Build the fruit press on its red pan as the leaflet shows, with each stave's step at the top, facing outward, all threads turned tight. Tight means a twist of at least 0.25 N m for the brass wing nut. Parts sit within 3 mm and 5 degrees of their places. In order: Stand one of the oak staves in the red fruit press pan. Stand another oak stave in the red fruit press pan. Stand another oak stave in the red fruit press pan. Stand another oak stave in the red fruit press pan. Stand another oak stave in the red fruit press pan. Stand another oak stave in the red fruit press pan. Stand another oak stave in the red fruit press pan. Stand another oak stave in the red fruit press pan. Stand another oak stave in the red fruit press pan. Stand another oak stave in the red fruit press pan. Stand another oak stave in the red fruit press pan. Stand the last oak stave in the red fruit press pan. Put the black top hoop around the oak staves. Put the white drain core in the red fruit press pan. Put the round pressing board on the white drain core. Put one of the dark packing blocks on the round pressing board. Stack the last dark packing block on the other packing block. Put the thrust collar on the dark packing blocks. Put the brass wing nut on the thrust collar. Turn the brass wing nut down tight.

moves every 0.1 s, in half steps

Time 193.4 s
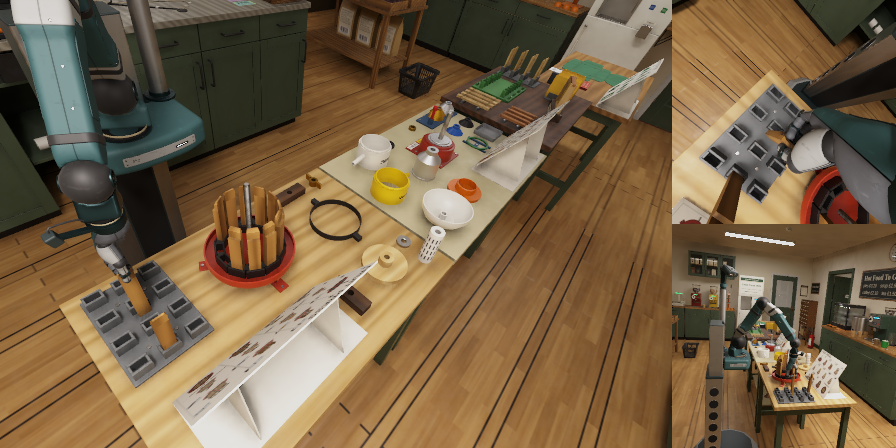C545 R416658350545580460441560554003t520560615i523576600m505579606e389537418

Rt503517486
Rt503518485
Rt503518486
hold
hold
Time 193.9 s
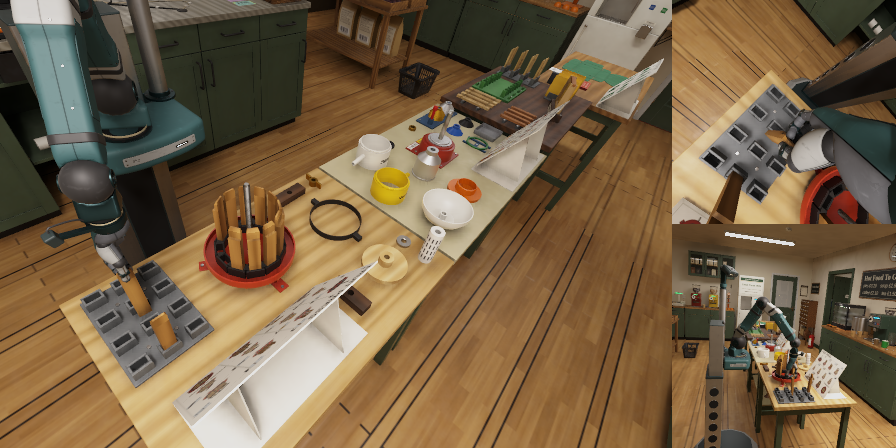C545 R416657350545580460441560554003t520562614i523578600m505580606e389537418

R500482500
R500460500
R502440501498498499500
R505432507500494500500
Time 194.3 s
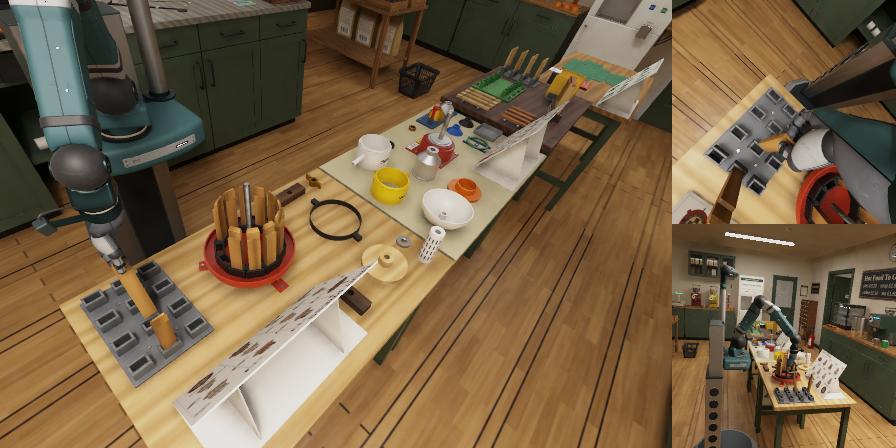C545 R416649350545580460440560553003t520563613i523580601m505581607e387535422

R518442529500480500500
R532458553500466500500
R546470577500452500500
R554472588500442500500
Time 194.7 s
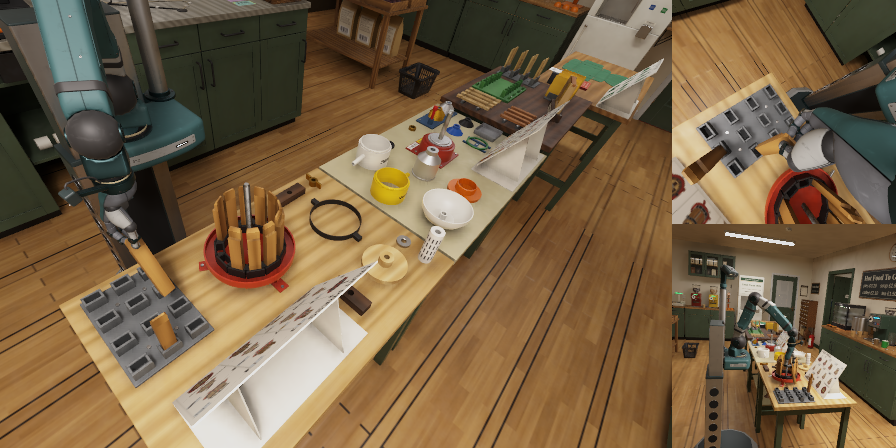C545 R422641360552580470431560539003t520563613i523580601m505581607e385530433

R559472595500436500500
R560470594500434500500
R562470593502432501500
R562474590502434501500
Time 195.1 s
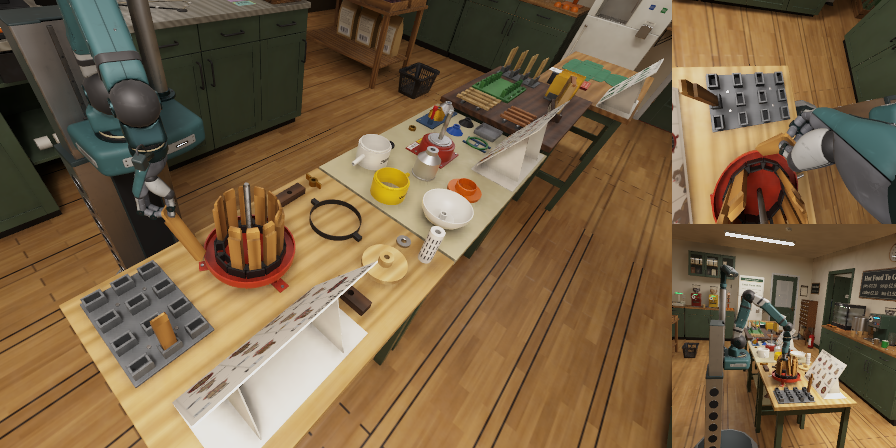C545 R436634383560580500420560500003t520563613i523581601m505581607e382527445

R554484579500440500500
R545498567500448500500
R528520539500468500500
R513536517500486500500
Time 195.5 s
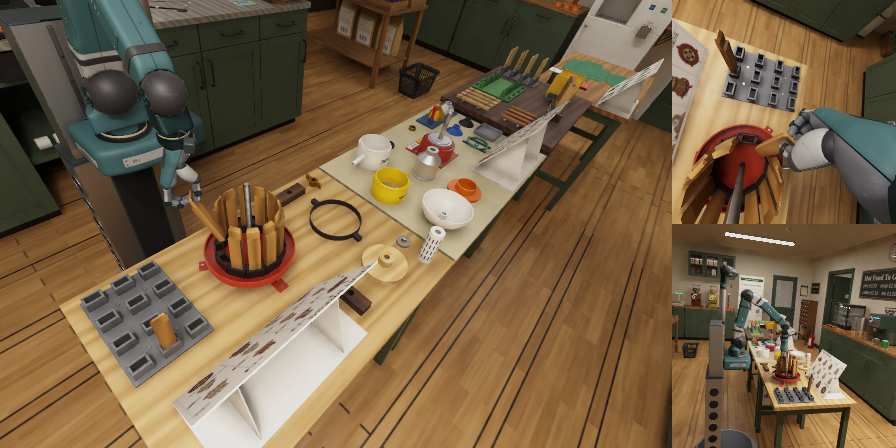C545 R444636395558580518424560476003t520563613i523581601m505581607e382527448

R503530502
R500512500
R497500501500500500500
hold
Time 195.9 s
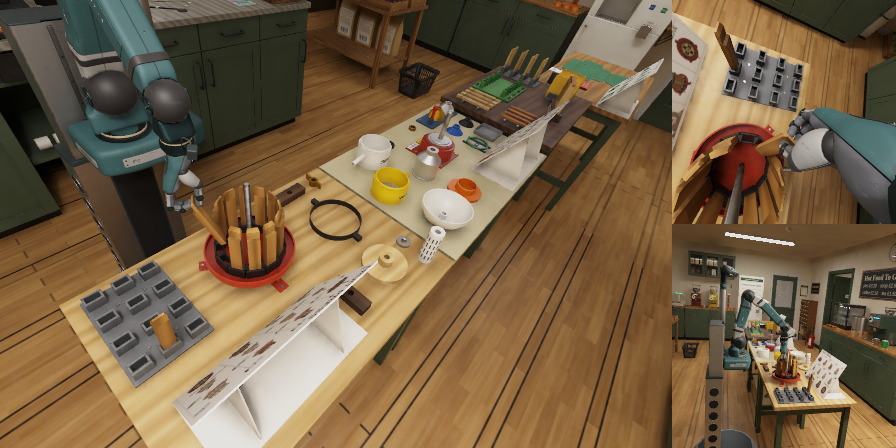C545 R444638395557580518424560476003t520563613i523581601m505581607e383527447

hold
R501500498
R501502498
R494508494500498500500
R487516490500494500500
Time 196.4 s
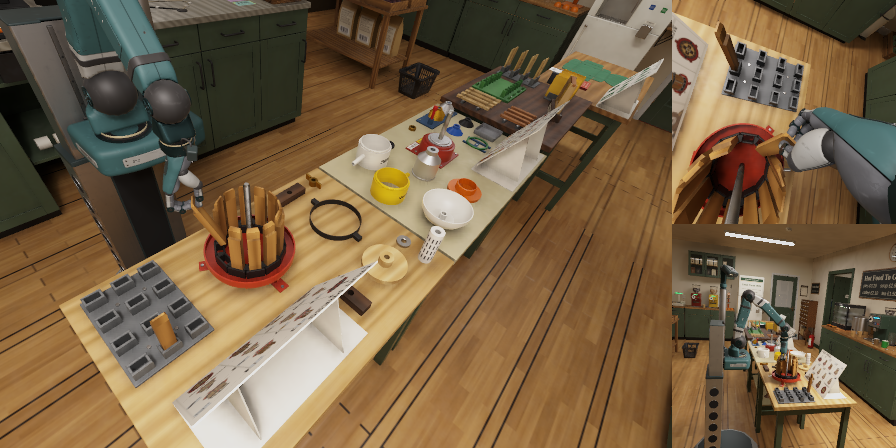C545 R444639395557580518424560476003t520563613i523581601m505581607e384527446

R485520487500492500500
R485520489500494500500
R492520493
R498518499
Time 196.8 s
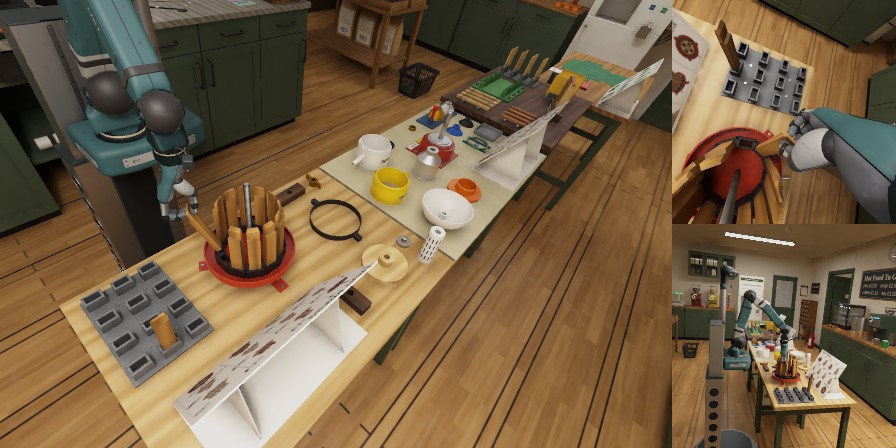C545 R441643393556580521425560472003t520563613i523581601m505581607e385528444

R503516499
R504512500
R502508501
hold
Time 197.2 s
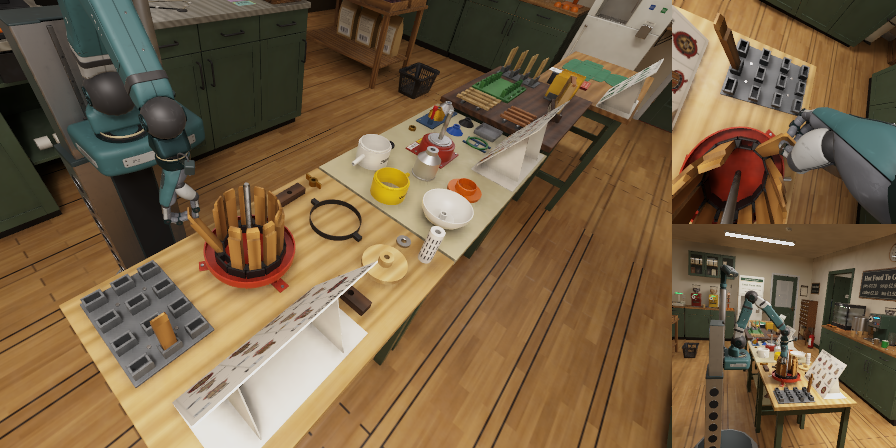C545 R442645393557580521425560472003t520563613i523580601m505581607e387528442

hold
hold
R513500505
R525498512
R532500516
